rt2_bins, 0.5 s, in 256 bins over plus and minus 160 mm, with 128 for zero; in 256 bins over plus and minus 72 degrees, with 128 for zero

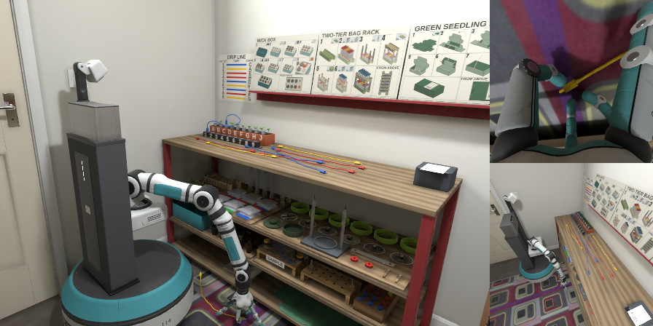R 334 -450 20, 0 0 -100, 91 42 0, 37, tips 0 -27 132, 113 -36 129, 16 21 133, -16 22 133, -111 -36 131. Base. Camera -622 -1312 1173, 71 65 -27, 68 -74 2

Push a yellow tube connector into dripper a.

0 128 128 122 128 128 128 195 128 128 128 128 128 128 128 128 128 128 128 128 128 128 128 128 128 128
